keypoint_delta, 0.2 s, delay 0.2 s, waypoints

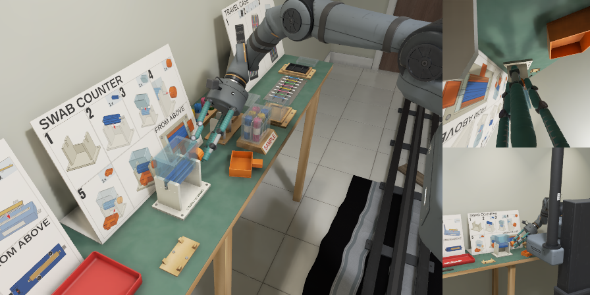R -61 573 730, -43 59 -68, 86 50 -11, 39. Camera 636, -1 61 80, 100 1 0

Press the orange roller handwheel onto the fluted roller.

R495501492510505497489492500
